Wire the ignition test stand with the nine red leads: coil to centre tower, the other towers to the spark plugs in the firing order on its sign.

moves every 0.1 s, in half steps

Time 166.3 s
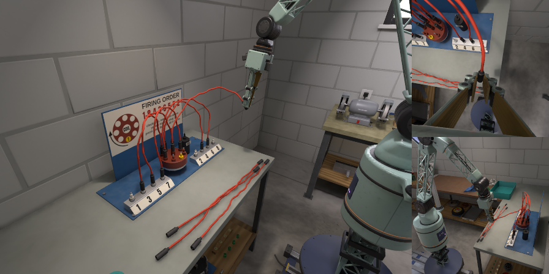C527 R552582513478598496560516579015e641421468

R428428551521522541500
R417444537522518538500
R405464518521514534500
R400500485520510528500
R408536452518506521500
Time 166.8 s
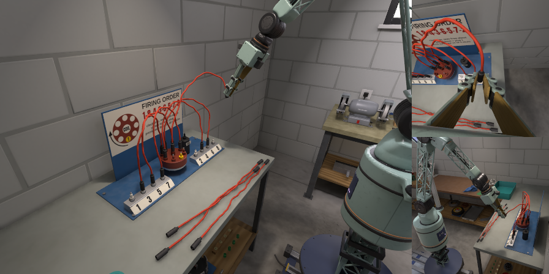C527 R529574517453587517565521573015e644418462

R422562429518500517500
R436572418519494512500
R438576418521490508500
R435578420522488505500
R431588440523490507500
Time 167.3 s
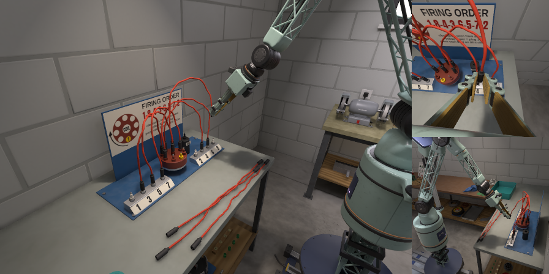C527 R512594498445577531559510580015e621427455

R425586460523490509500
R422582486522492512500
R424574515520496513500
R429562531516500511500
R435550536511502510500
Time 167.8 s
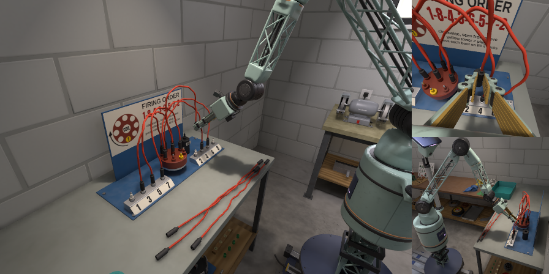C527 R492613500438566543557500582015e591447454

R443538537508502509500
R449532535504502507500
R456522528
R463514521
R475508516
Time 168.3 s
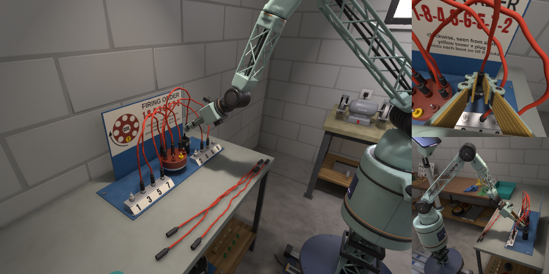C527 R480619508437563546559500581015e580458458

R481506512
R488502508
hold
hold
hold
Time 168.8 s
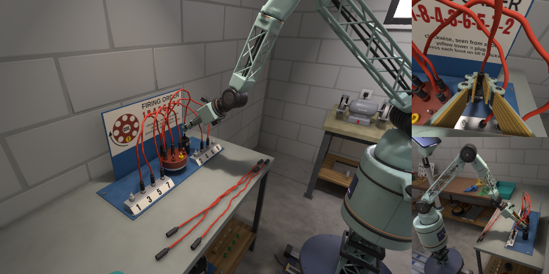C527 R478619510436562545558500581015e579459460

hold
hold
hold
R500506500508500509500
R499512498513500517500
R496514498510500515500
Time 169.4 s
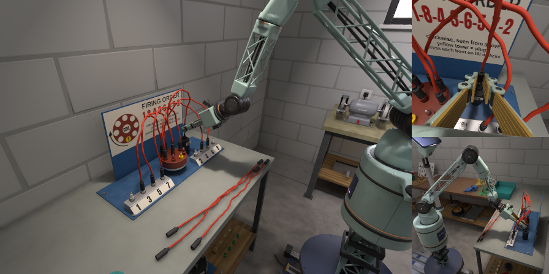C527 R478621509432555548558500581015e576463460

R500512500
R501514502
R500518500500500500500
R500518500
R500514500
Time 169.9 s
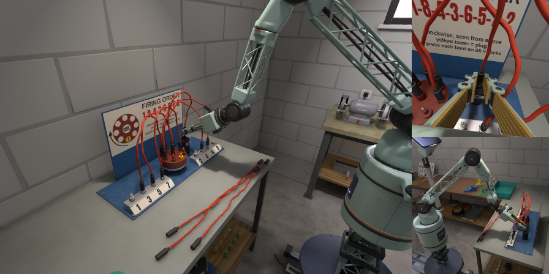C527 R478625510431554549558500581015e572467460

R500510500
hold
hold
hold
R498512501
R498524501
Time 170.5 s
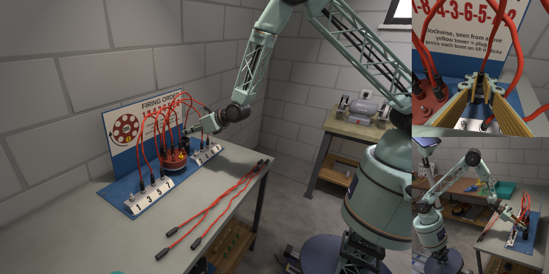C527 R478626509431554549558500581015e571469460

R498532501
R498538501
R498538501
R498542501
R498542501
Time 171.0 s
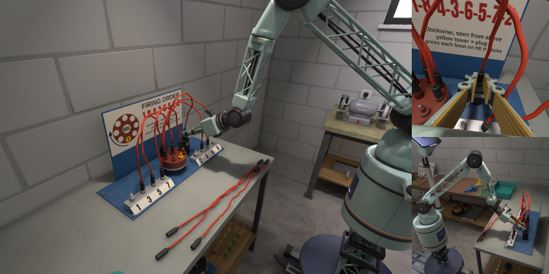C527 R478628509429550550558501581015e568473460

R498540501
R498526501
R498512501
R498504501
R500500500
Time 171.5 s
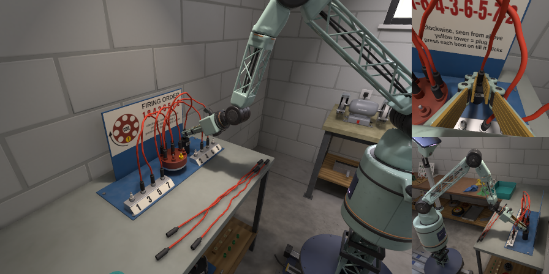C527 R478628510431554549558500581015e570470460

hold
hold
R500506500
R500512500
hold
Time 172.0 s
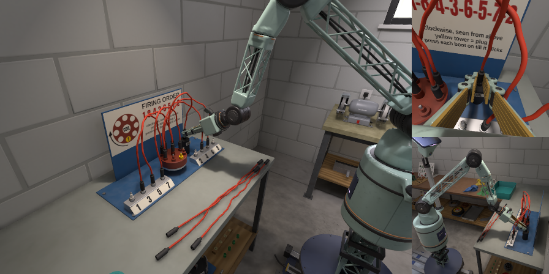C527 R478628509431553549558501581015e570470460

hold
R500520500
R500528500
R500534500
R500538500
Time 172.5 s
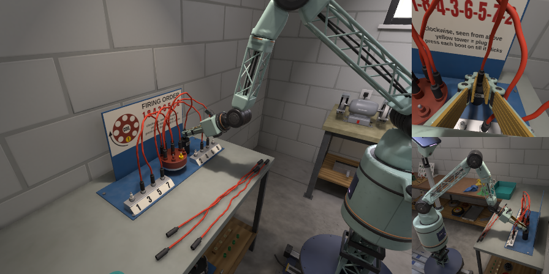C527 R478628509429550550558501581015e568472460

R500542500
R500544500
hold
R500534500
R500520500
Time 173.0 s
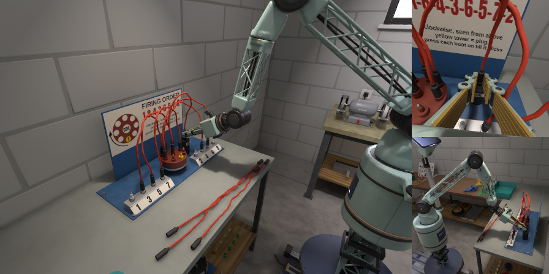C527 R478629510430550550558500581015e568473460

R500504500
R502496499
R502492499
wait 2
R502498499
R502504499
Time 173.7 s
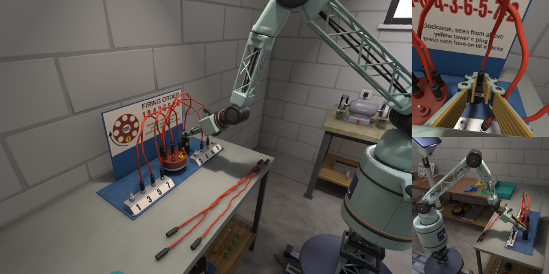C527 R478629510432554549558500581015e570471461

hold
hold
R500500500
hold
hold
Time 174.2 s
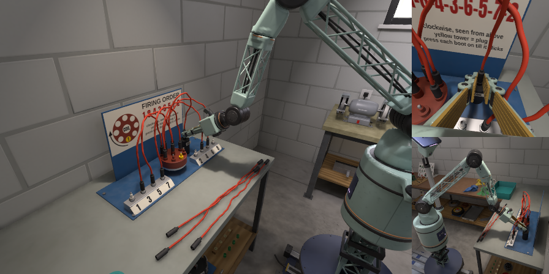C527 R478629510431554549558500581015e570471461

hold
R500500500500500500511
hold
hold
hold
hold
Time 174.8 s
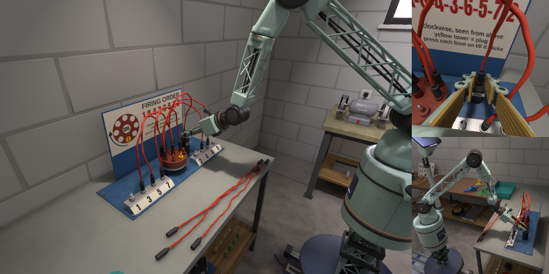C527 R478629510431554549558500581026e570471461

hold
R507494496
R523478483
R541462471499498498500
R556450462496494493500
R565448456494488487500
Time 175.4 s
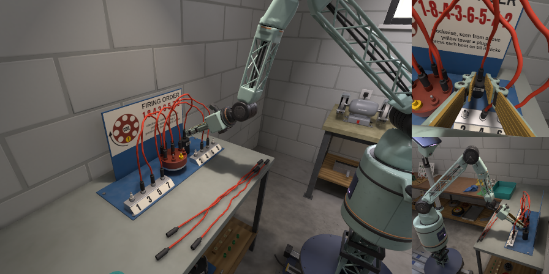C527 R486622504431555547556500583026e577462457

R571450452488480477500
R574460453483474470500
R578472455484468463500
R580488454488466458500
R579500460491466456500
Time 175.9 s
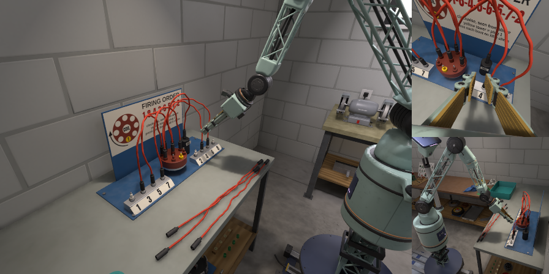C527 R506613491440576525535496594026e601440458

R576510466493466455500
R570522477494468454500
R566528481499470453500
R561532485503470453500
R557536485506470454500
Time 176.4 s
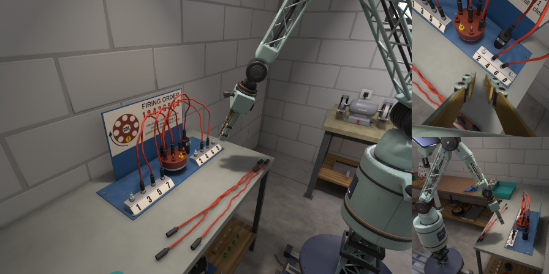C527 R525618485470595511503490599026e607436458

R553536490508472452500
R550536492509472454500
R546536490512472455500
R544534491514472455500
R541532490516472454500
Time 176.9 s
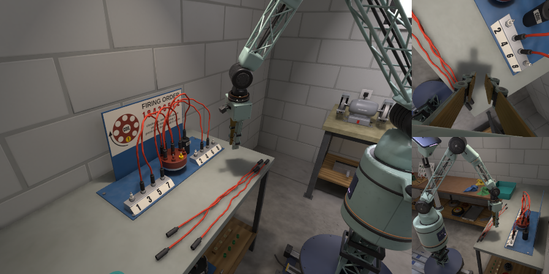C527 R538627482506599516472486595026e595444454

R540532489517472456500
R537534488518472458500
R537532488520472457500
R536532489521472456500
R536532486523472457500
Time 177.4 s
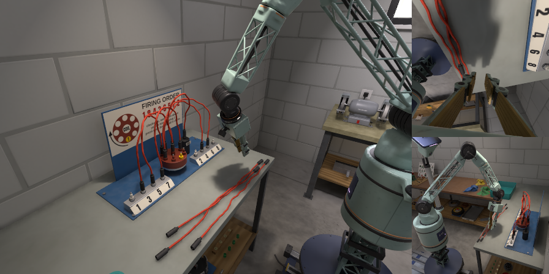C527 R549636479536586536443489581026e576460443

R538536485521474458500
R542538485520476461500
R546540487516482469500
R542532488509488477500
R525518494504494488500
